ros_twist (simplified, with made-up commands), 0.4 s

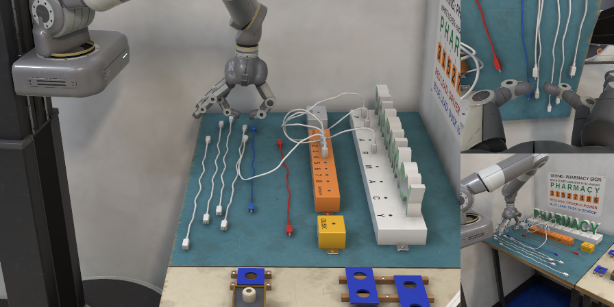R 442 217 873, -6 -1 -100, -100 -7 6, 21, tips 0 -23 158, 30 124 157, 0 21 160, -30 125 157. Base. Camera 768 -1593 1660, -18 88 -44, 98 18 -3

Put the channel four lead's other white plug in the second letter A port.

twist: {linear: {x: -0.005, y: 0.001, z: -0.096}, angular: {x: 0.01, y: 0.00, z: -0.03}}
gripper: {position: 0.021}
thumb: {thumb_x: 0.000, thumb_y: 0.000, thumb_z: 0.000}
index: {index_x: 0.000, index_y: 0.000, index_z: 0.000}
middle: {middle_x: 0.000, middle_y: 0.000, middle_z: 0.000}
ring: {ring_x: 0.000, ring_y: 0.000, ring_z: 0.000}
cmd_vel: {linear: {x: 0.000, y: 0.000}, angular: {z: 0.000}}
